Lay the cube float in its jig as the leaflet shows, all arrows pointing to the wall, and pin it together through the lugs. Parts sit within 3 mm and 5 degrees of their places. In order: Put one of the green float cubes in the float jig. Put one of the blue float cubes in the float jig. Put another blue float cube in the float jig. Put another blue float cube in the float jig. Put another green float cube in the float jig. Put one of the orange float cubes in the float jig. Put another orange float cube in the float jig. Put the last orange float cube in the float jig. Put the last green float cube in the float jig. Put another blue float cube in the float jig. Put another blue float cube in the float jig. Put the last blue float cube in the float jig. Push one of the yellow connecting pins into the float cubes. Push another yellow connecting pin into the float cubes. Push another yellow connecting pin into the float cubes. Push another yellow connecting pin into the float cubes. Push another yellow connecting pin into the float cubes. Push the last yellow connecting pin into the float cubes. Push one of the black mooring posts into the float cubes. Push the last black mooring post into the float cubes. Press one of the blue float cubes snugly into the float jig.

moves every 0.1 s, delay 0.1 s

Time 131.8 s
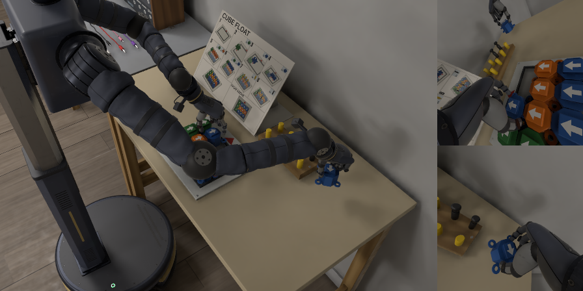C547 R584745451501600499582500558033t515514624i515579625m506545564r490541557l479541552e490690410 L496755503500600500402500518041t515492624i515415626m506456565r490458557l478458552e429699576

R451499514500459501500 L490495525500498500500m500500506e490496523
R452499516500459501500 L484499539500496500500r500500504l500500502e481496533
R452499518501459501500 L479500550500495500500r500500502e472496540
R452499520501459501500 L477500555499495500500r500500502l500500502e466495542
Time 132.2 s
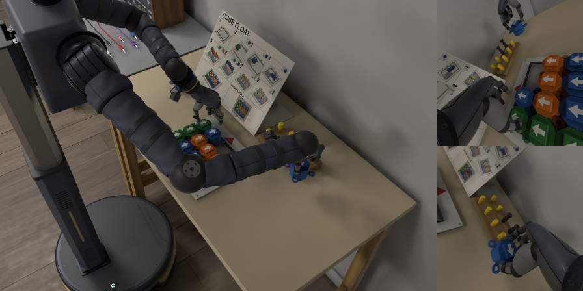C547 R565745456501600499541501591033t515514624i515579625m506545564r490542557l478542551e485690402 L493751510500600500401500515041t515492624i515415626m506457573r490460564l478460556e425697586

R453499521501458501500 L476500555500495501500m500500501e463493541
R455499523501458501500 L476500555500495501500l500500501e461490538
R456500526500459501500 L477500555500495500500e459488535
R457500528500459501500 L477501556500494500500e457486532
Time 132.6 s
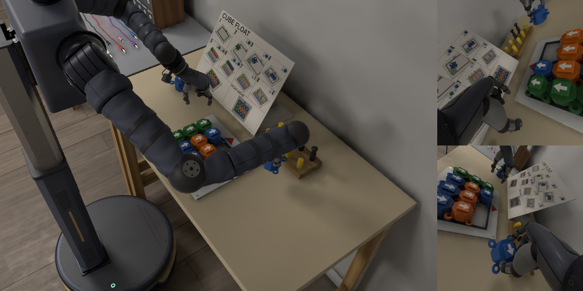C547 R542744466501600500472500596033t515514624i515579625m506545564r490542557l478542551e485691403 L481751537500600500400500506041t515492624i515415626m506457574r490460566l478460558e408694604

R458499529501459501500 L477501556500494500500l501501501
R458499531501459501500 L477500556500495501500
R459499532500460500500 L477500555500495501500
R464499531500463500500 L479502550500495500500e461482516
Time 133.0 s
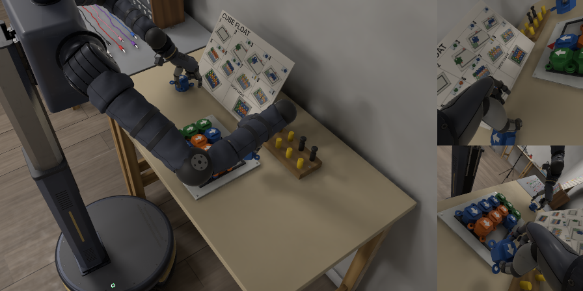C547 R523744478500600500422500562033t515514624i515579625m506545564r490542557l478542551e488695412 L471751562500600500400500498041t515492624i515415626m506457574r490460566l479461559e389687616

R470499527500468501500e511503528 L482504542500496500500e469484511
R480499519500479501500e510497519 L488504528
R490500510500490501500e507495509 L494503514500499500500
R497500503500496500500 L498502504
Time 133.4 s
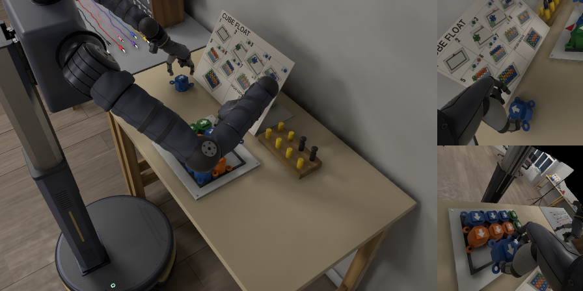C547 R510744489501600500402501521033t515514624i515579625m506545564r490542557l478542551e492696423 L463752580500600500400500492041t515492624i515415626m506457574r490460566l479461559e374680621

hold
hold
hold
hold
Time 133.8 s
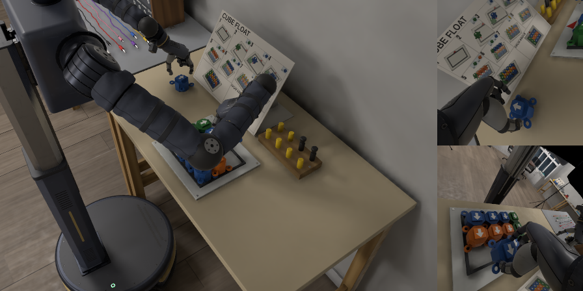C547 R509744490501600500401501517033t515514624i515579625m506545564r490542557l478542551e493695424 L463753581500600499400500492041t515492624i515415626m506457574r490460566l479461559e373680622

hold
hold
R499510500 L500504499
R498520501499500500500 L500509499501499500500
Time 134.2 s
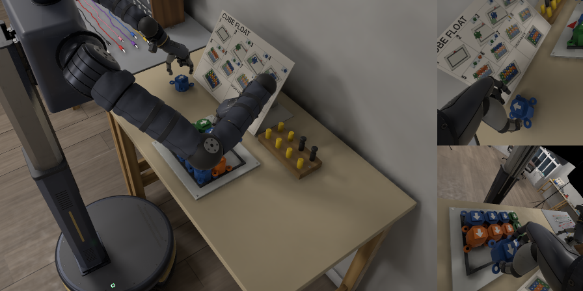C547 R509744490500600500402500517033t515514624i515579625m506545564r490542557l478542551e493696424 L463753581500600499400500492041t515492624i515415626m506457574r490460566l479461559e373680622

R498525501 L500514500
R498524501 L500516501t500499500
R493516501 L500513500t500494500i500505500m500500499r500500499
R488507501 L500510499t500496500i500503500m500499500r499500500
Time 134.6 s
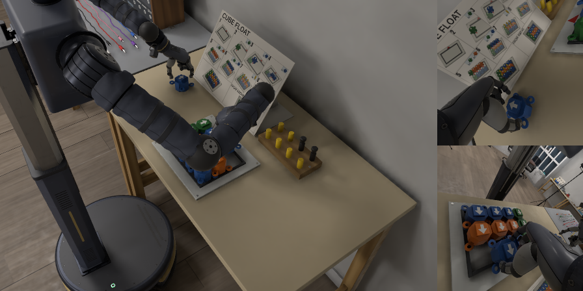C547 R509753490500600499402500517033t515514624i515579625m506545564r490542557l478542551e492699426 L463757581500600500400500491041t515492624i515415626m506457574r490460566l479461559e374683620

R488502501 L499506500t500495500i500504500r499500500
R491501501 L499502500t500496500i500505500r500500501
R496503501 L500501500r501500500
R499505500 Lt500501500i500501500m500501500
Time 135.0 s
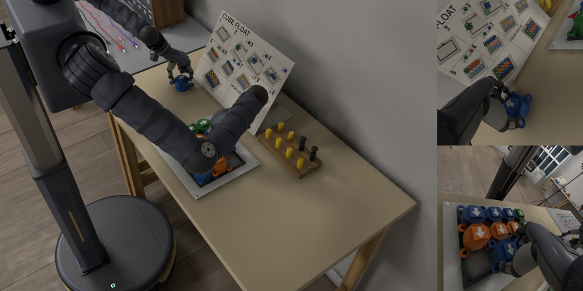C547 R504756491501600499402501517033t515514624i515579625m506545564r490542557l478542551e490700424 L463761581500600500400500491034t515487624i515419626m506456574r489460566l479461559e374685620

R500506500 Lt500496500i500504500m500501499r500500499l500500499
R501506501 Lt501492499i501507499m500500497r500500497l500500497
Lm500500497l501500497
Lt501491499i501508499m500500497r500500497
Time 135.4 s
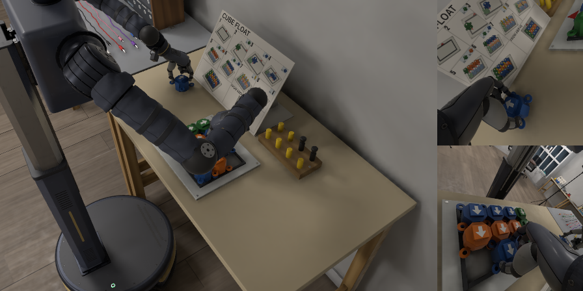C547 R504759491500600499402501517033t515514624i515579625m506545564r490542557l478542551e490701425 L463761581500600500400500491033t515487624i515421626m506457573r490460565l478461558e375685620

R500501500 Lm500500497r500500497l501499498
Lt500492500m500500497r500500497l500500498
Rt500506500i501494500 L500499500m500500497r500500497l500500498
R500500500t500502500i500498500 L500495500m500500497r500500497l500500498
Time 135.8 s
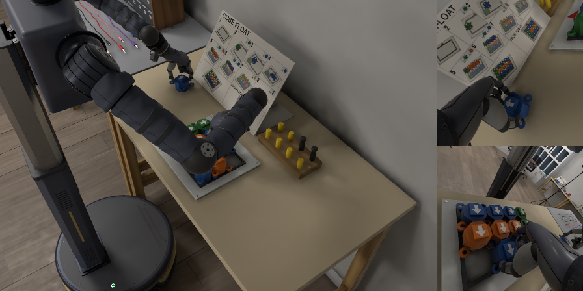C547 R504759491500600499402501517033t515514624i515579625m506545564r490542557l478542551e490701425 L463761581500600500400500491033t515486624i515421625m506456569r490460561l479460555e374685619

R500499500t500499500i500501500 L500489500
R500499500t500498500i500502500 L502477498m500500497r500499498l500499498
R500498500t500497500i500503500 L506466493
R500493500501500500500t500496500i500504500 L513466482e519489502
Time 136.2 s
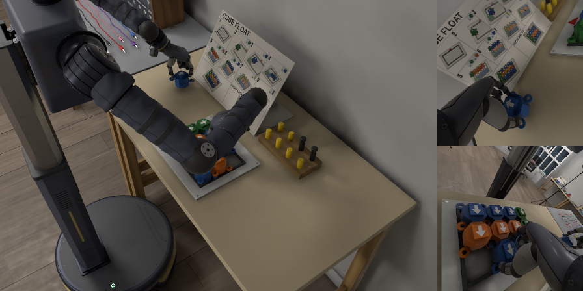C547 R504759491500600499402501517036t515512624i515581625m506545564r490542557l478542551e490701425 L464754580500600500400500491033t515486625i515421625m506456565r490460558l479460553e374683620

R500486499m500500501 L521472471500501501500m500499498r499499499l500499499
R502477494m500499505r500500503l500500503 L529483461
R505471486m500499507r500499504l500499504 L534493455
R509477471500500501500m500499507r500497504l501498506 L535498453r500498499
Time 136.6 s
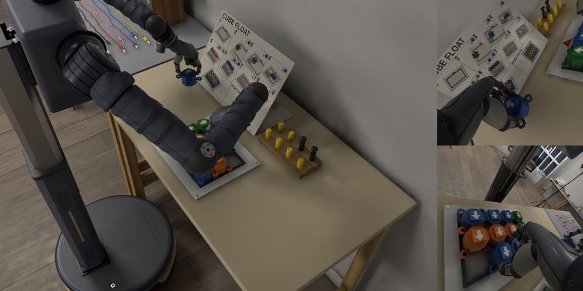C547 R504751490501600500402501517041t515509624i515585625m506544566r490542558l478542553e490699423 L474744567500600500400500492033t515486625i515421625m506455563r490459557l478459552e387682619

R513488454m500500506r500499505 L535499452e550513472
R515496443r500500505l500499502 L534500452e549509469
R517499440l500500502 L535499452e546508465
R516500443m500500501r500500502 L535499453e542507462
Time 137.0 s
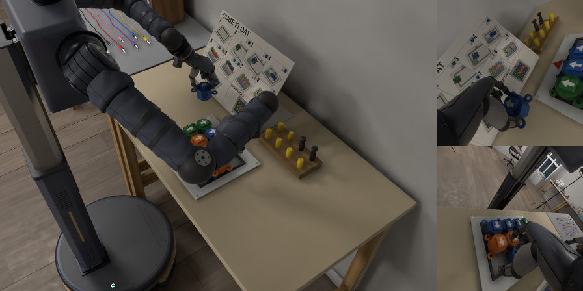C547 R510746469500600500402500517041t515508624i515585625m506544574r490540564l479540557e489692410 L489744546499600500400499492033t515486625i515421625m506455563r490457557l478459551e409688607

R514500450r500500501 L535499453500501499500e539505459
R510500467l500499501 L534500454e536503457
R505500483 L533500455e533501455
R501500494 L530500459e528500457
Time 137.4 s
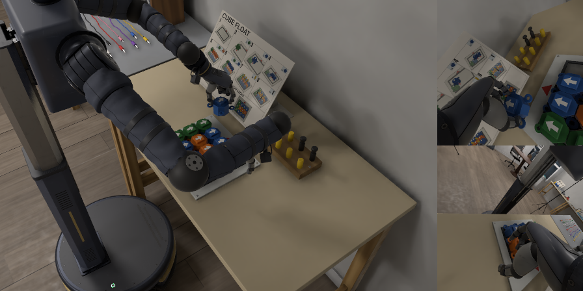C547 R515746452500600500402500518041t515508624i515585625m506543574r490540566l479540559e485684399 L503744528499600500400499493033t515486625i515421625m506455563r490457557l478459551e427690588

R500500499 L526499465e521499463
L517499478e513498475
L508499489
hold
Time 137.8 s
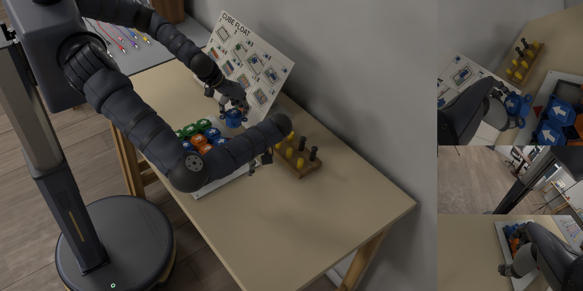C547 R516746450500600500402500517041t515508624i515585625m506543574r490540566l478539559e485684398 L514744512499600500400499493033t515486625i515421625m506455563r490457557l478459551e437689572

hold
hold
hold
B500500499
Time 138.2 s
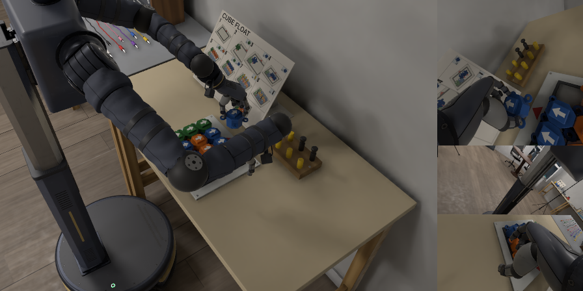C547 R516746450500600500402500517041t515508624i515585625m506543574r490540566l478539559e485684398 L515744512500600500400500493033t515486625i515421625m506455563r490457557l478459551e437689571

B500500489
L500499500 B500500472
R499500498 L500499498 B500500455
L500499496500501500500 B500500444
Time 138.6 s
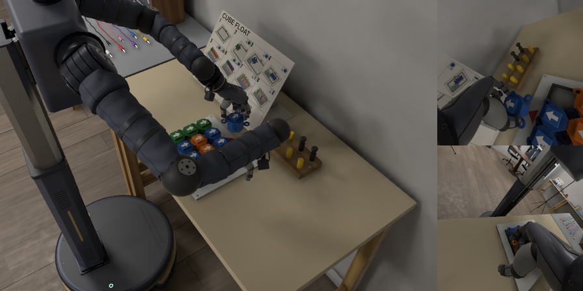C547 R514746443500600500403500523041t515508624i515585625m506543574r490540566l478539559e482684395 L516744505500600500400500498033t515486625i515421625m506455563r490457557l478459551e440689569

R500500497 B500500441
B500500447
B500500459
L500500503 B500500477
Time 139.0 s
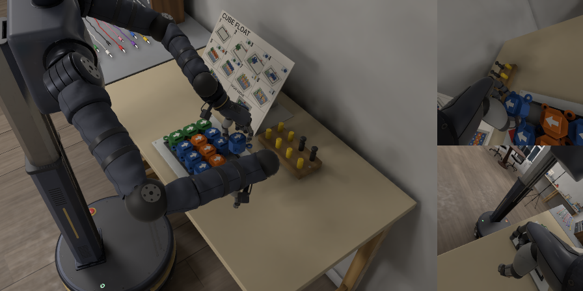C547 R504746421500600500408500539041t515508624i515585625m506543574r490540566l478539559e465684379 L517744481500600500401500516033t515486625i515421625m506455563r490457557l478459551e453689558

hold
R500500503 L500500503
R500500502
hold
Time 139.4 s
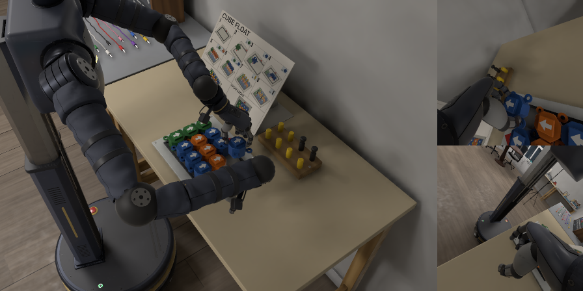C547 R503746419500600500409500541041t515508624i515585625m506543574r490540566l478539559e460684376 L517744479500600500402500518033t515486625i515421625m506455563r490457557l478459551e456689555

hold
L500509501500499500500
L500520503501498501500
L499525503
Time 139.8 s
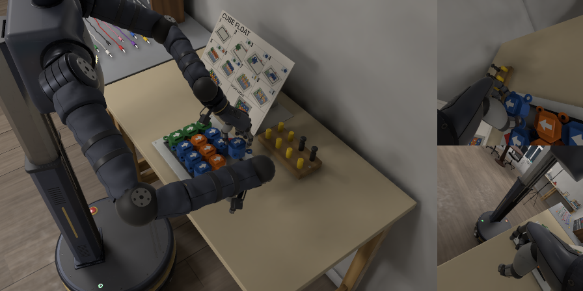C547 R503746418500600500409500541041t515508624i515585625m506543574r490540566l478539559e460684376 L517747479500600500401500517033t515486625i515421625m506455563r490457557l478459551e456690555

L498523502
L493516502
L488507502
L488502502
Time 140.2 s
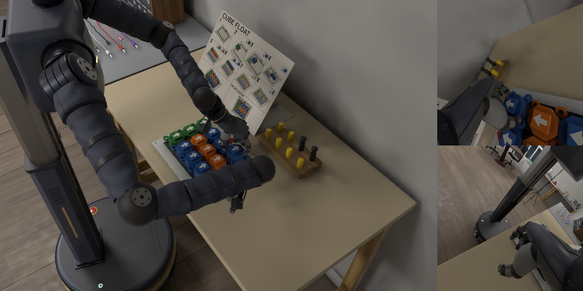C547 R503746419500600500409500541041t515508624i515585625m506543574r490540566l478539559e460684376 L516755480499600501401499516033t515486625i515421625m506455563r490457557l478459551e453695554

L491502502
L495504502
L499505501
L501506500
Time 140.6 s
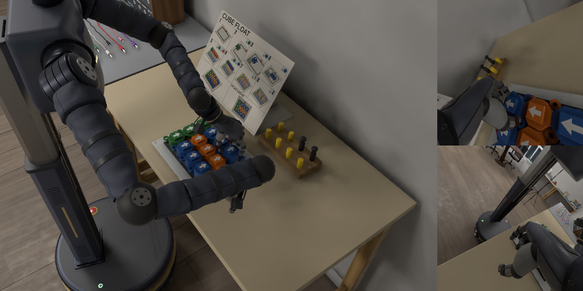C547 R503746419500600500409500541041t515508624i515585625m506543574r490540566l478539559e460684376 L512757481499600501401499516033t515486625i515420625m506455563r490457557l478459551e452696556

L501506500
hold
hold
L500500500
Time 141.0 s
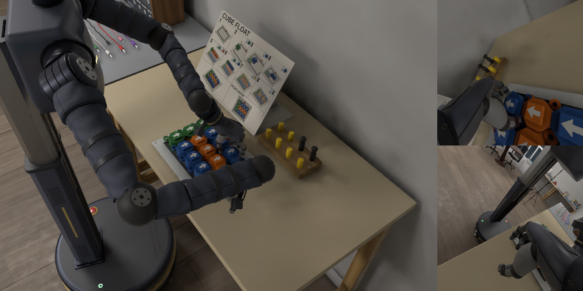C547 R503746419500600500409500541041t515508624i515585625m506543574r490540566l478539559e460684376 L512759481499600501401499516033t515486625i515421625m506455563r490457557l478459551e452697556

Le502497501
hold
hold
Lt501491499
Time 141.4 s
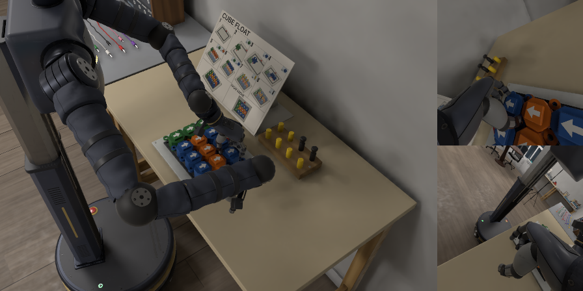C547 R503746419500600500409500541041t515508624i515585625m506543574r490540566l478539559e460684376 L512759480499600501401499516033t515486625i515421625m506455563r490457557l478459551e452697556

Rt500498500i501504500m500500504
Rt500492501i504510501m499502521
Rt500485500i505515500m499522542
Rt500483499i506514499m500555545
Rt500487498i506508499m501554529
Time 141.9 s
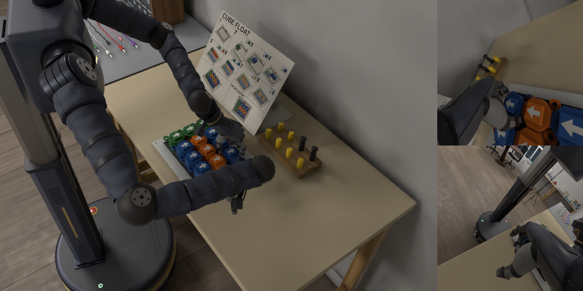C547 R503746419500600500409500541063t515497625i519597626m505552607r490540566l478539559e460684376 L512759480499600501401499516033t516486625i515421625m506455563r490457557l478459551e452697556

Ri504506499m501541509
Rm501518500
hold
hold
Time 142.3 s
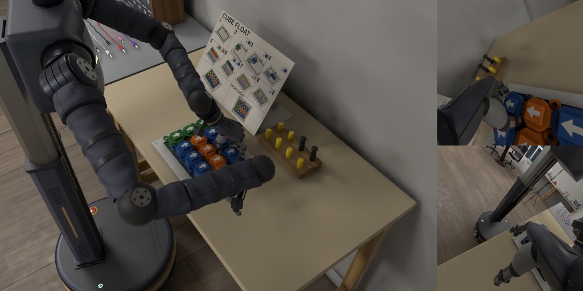C547 R503746419500600500409500541096t515488623i524606624m506604625r490540566l478539559e460684376 L512759480499600501401499516033t516486625i515420625m506455563r490457557l478459551e452697556

Rt500513501i500492501m500490500 Lt500496500i500504500
R500500501t500516501i500488501m500488500 L500499500t499500500i500501500
R502500505500502500500t500515501i500487501m500488500 L500498500t500502500i500498500
R505500511500506500500t500512500i500489500m500488500 L500497500t500503500i500497500
R512501525500513500500t500514500i500489500m500488500 L500493500499500499500t500504500i500496500
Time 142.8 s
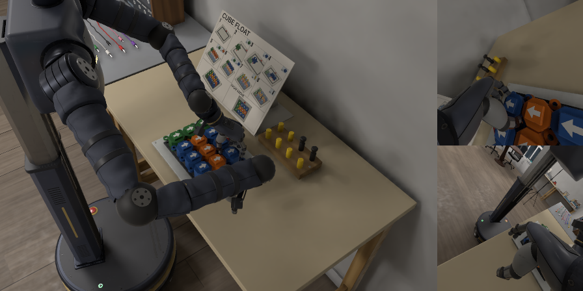C547 R503746419500600500409500541080t515501624i524596626m506596625r490540566l478539559e461684376 L512759480499600501401499516034t515487625i515420625m506455563r490457557l478459551e452696556

R519502539500520500500t500514500i500490500m500488500 L499486501
R524501549500526499500t500512500i500490500m500488500 L497474505500501500500t500503500i500498500m500501504r500502503l500501503
R527501554500529499500t500509500i500489500m500488500 L493465511500503500500i500499500m500500506r500501503
R528501557500530500500t500507500i500488500m500490500 L484467524500506500500i500499500m500500506r500503504l501503504e500485536
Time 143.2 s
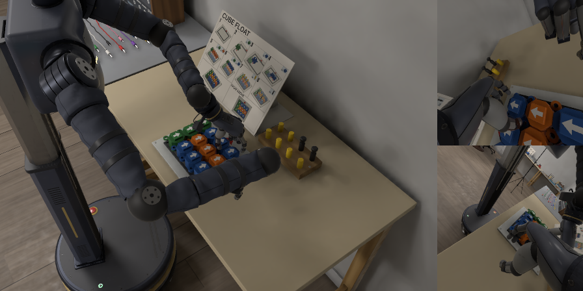C547 R511747435500600500425500566048t515518624i524581626m506580625r490540566l478539559e465690383 L512752481500600500401500517040t515491625i515416625m506456564r490457557l478459552e453694559

R527501558500530500500t500502499i500498499m500498499 L475476536500509500500m500500506r500501505l501501505e492486550
R527501557500530499500t500500499i500496500m500497500 L468487546500511501500m500501505r500501505e482490558
R527502557500530499500t500500499m500498500 L464496552500512501500m500501504r500500504e473492561
R527502557500530499500t500505499i500494499m500495499r500500498l501501498 L463500553500513501500l500500502e466490561
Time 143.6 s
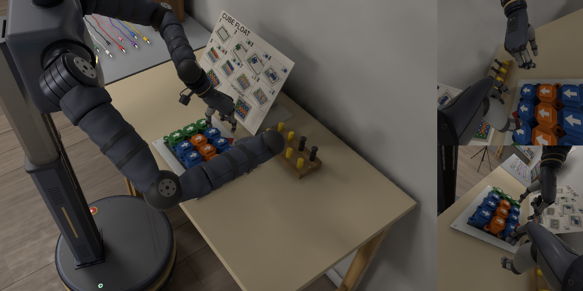C547 R523748459499600499461500592035t515523624i524573625m506572625r490540566l478539559e471697396 L502741495501600500404501529041t515492625i515415625m506456572r490460563l479461558e449689579

R528501557501530498500t500499501i500499500m500499500r500500501l501500500 L463501552500513501500r500500502e461486559
R528501556501531498500t500503500i500497499m500498499r500500499l501500500 L464501553500513501500r500500501e457482555
R527501555500530499500t500499501i500501501m500501501r500500501l500500501 L463502553500513501500e452479551
R525501552500527499500t500502500i500499500m500499500 L463501553500513501500
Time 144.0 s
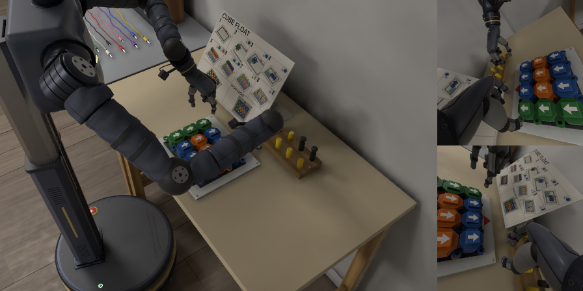C547 R534748481499600500500500600029t515524624i524569625m506568625r490540565l479539559e477701410 L488741515501600500410501544041t515492625i515415625m506457574r490460566l479461559e433683604

R522501545500524498500t500499501i500501501m500501501 L464501552500513501500
R515501530500516498500i500501500m500501500 L467501548500512501500
R507501515500509499500t500499500i500501500 L471500541500511500500
R503501504 L481500526500507500500
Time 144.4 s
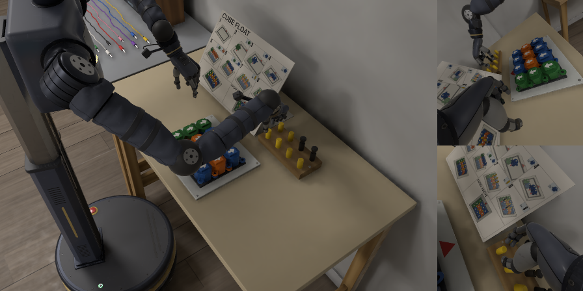C547 R544749504499600500539500592029t515524625i524569626m506569625r490540566l479539559e481702425 L471741541500600500422500562041t515492625i515415625m506457574r490460566l479461560e410673621

L491500513500503501500
L497501505
hold
hold
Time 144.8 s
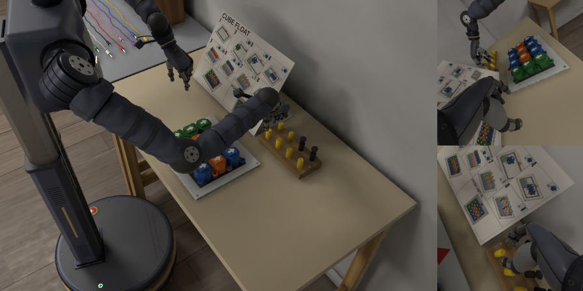C547 R545749505500600500542500591030t515524624i524569626m506569625r490540566l479539559e481702426 L465741548500600500426500568041t515492625i515415625m506457574r490460566l479461560e401668625

hold
hold
hold
R500500500
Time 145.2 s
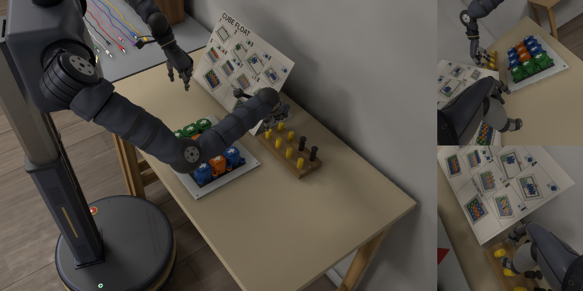C547 R545749505500600500542500591030t515524624i524569626m506569625r490540566l479539559e481702426 L465741549500600500426500568041t515492625i515415625m506457574r490460566l479461560e401668625

hold
R500503500t500502500i500498500m500499500
R499508500t500507499i500496499m500497499r500500499l500500499
R499513499t500501500i500499500m500499500r500500501l500500501
R500516499t500505499i500497499m500497499r500500499l501500500
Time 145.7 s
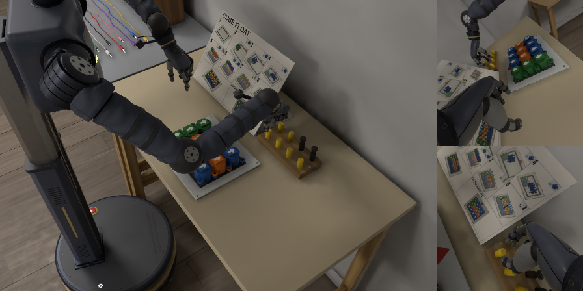C547 R545751505500600500542500591027t515526624i524568625m506568625r490540566l479539559e480703427 L465741549500600500426500568041t515492625i515415625m506457574r490460566l479461560e401668625

R500515500t500500501i500498501m500498501r500500501l500500501
R500510501t500502500i500496500m500496500
R500505500t500502501i500496501m500496501
Rt500504500i500495500m500495500
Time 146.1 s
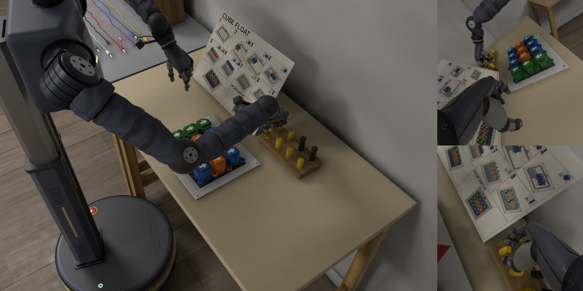C547 R545757505500600500542500591021t515529624i524565626m506566625r490540566l479539560e479704428 L465741548500600500426500568041t515492625i515415625m506457574r490460566l479461560e401668625

Rm500496500
Ri500497499m500498499
Rt501509497i499495498m500496498r500500498l501500498
R500497500t501515495i499493497m500494497r500500497
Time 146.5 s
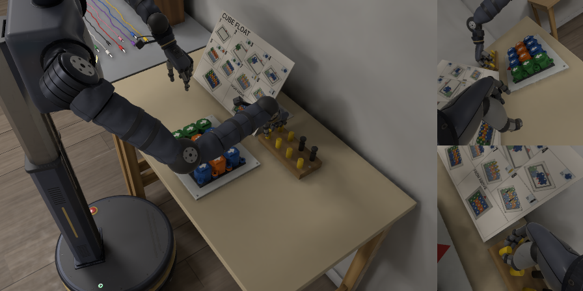C547 R545757504500600500542500591015t515531624i524560626m506561625r490540566l478539560e479705428 L465741548500600500426500568041t515492625i515415625m506457574r490460566l479461560e401668625

R500491500l501500497
R497480500500499500500i499493498m499494498r500500497l501500497
R492467499500497500500t501513496m499493497r500500497
R479464498500492500500r500500497l500500498
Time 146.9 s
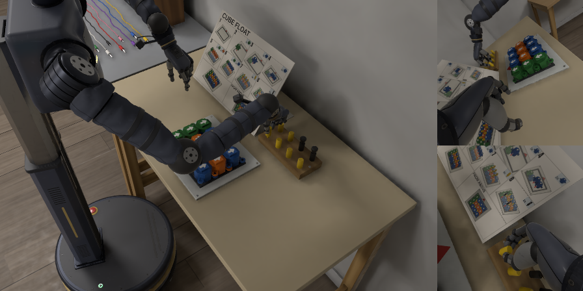C547 R544753504500600500542500591011t515534624i524559625m506561625r490540563l479539557e480704427 L465741549500600500426500568041t515492625i515415625m506457574r490460566l479461560e401668625

R462472495500484500500r500500497l500500498
R448483494500478500500
R440493493500474501500t501512496m500494498r500500497l500501498
R436499492500472501500e489501475
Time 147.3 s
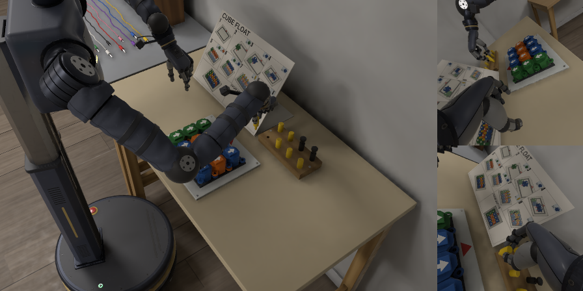C547 R533741503501600500526500597011t515534624i524559625m506560625r491540560l479539554e478703417 L465741549500600500426500568041t515492625i515415625m506457574r490460566l479461560e401668625

R435501492500472501500
R435501493500472501500t501511497i499494498m500495498r499501498l500501498
R435502493500472501500t501510497
R438501493500473501500
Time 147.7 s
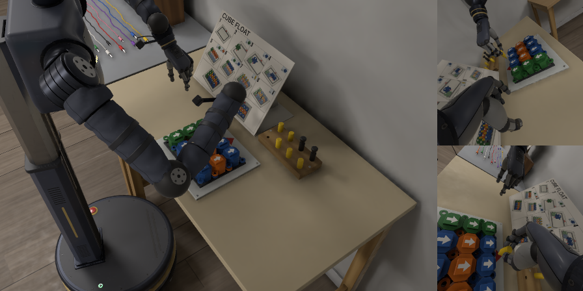C547 R502740499501600500480500598011t515534624i524559625m506560625r490540558l479541552e473703407 L465741548500600500426500568041t515492625i515415625m506457574r490460566l479461560e401668625

R443502494499475501500t501510497i499495498r500502499l500501499
R456502495499481501500
R474502497500488501500t501509497
R488502499i499495499
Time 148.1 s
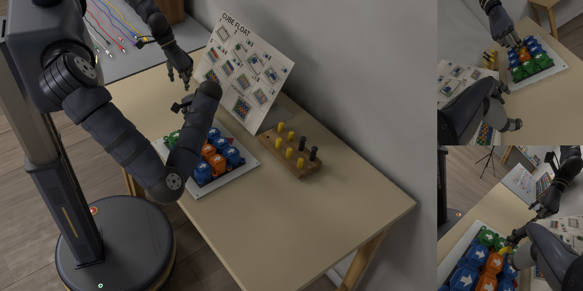C547 R478740497501600500447501585011t515533624i524559625m506560625r490542556l478542551e470704404 L465741549500600500426500568041t515492625i515415625m506457574r490460566l479461560e401668625

R496501500500498501500t501510497
hold
R500500500500500501500
hold
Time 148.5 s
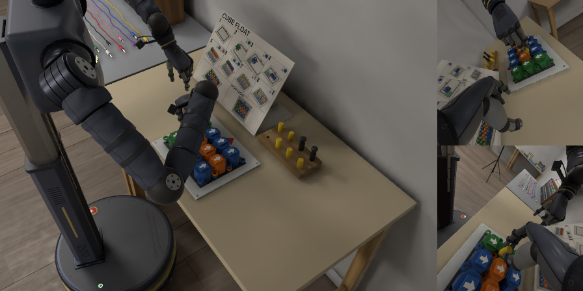C547 R475741496500600500443500582011t515533624i524559625m506560625r490543556l478542551e470705404 L465741548500600500426500568041t515492625i515415625m506457574r490460566l479461560e401668625

hold
hold
hold
R500506499501500501500
R501512499502500502500t501509497m500496498
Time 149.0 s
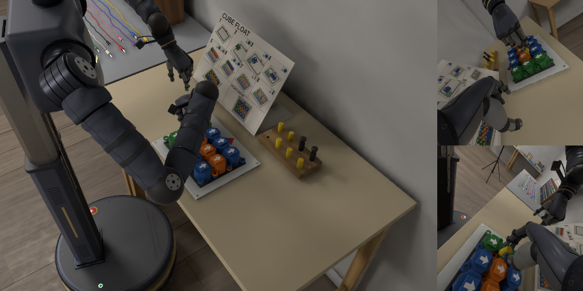C547 R475741496500600500443500582011t515533624i524559625m506560625r490543556l478542551e470705404 L465741548500600500426500568041t515492625i515415625m506457574r490460566l479461560e401668625

R501516499501500502500
R500516499
R500514500
R500511500
